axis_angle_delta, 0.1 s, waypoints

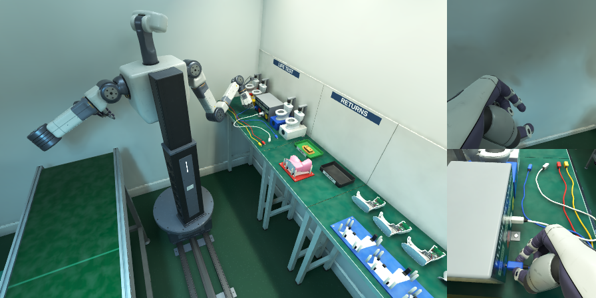R 26 -688 44, -6 -55 -83, -84 48 -25, 0, tips 14 37 123, 16 58 125, 7 45 63, -10 43 56, -22 42 51. L 400 203 124, -10 -57 -82, -98 17 0, 12, tips 15 -28 124, 15 -65 125, 6 -44 74, -10 -40 66, -22 -39 59. Base. Camera -1088 403 894, 63 -46 -63, -60 -80 -2

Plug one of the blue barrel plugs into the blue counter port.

right position: -0.2 -1.3 -0.2; rotation: 0.23 -0.11 -0.97 5.8; gripper: 0.0; thumb: 0.8 3.2 -1.7; index: 0.7 -3.4 -1.9; middle: 0.0 0.0 0.1; ring: 0.0 0.0 0.0; little: 0.1 -0.1 0.1
left position: 0.0 -0.1 0.1; rotation: -0.23 -0.68 0.70 0.7; gripper: 1.2; thumb: 0.0 0.0 0.0; index: -0.1 -0.1 0.0; middle: 0.0 0.0 0.0; ring: 0.0 0.0 0.0; little: 0.1 0.0 0.0
base: 0.0 0.0 0.0
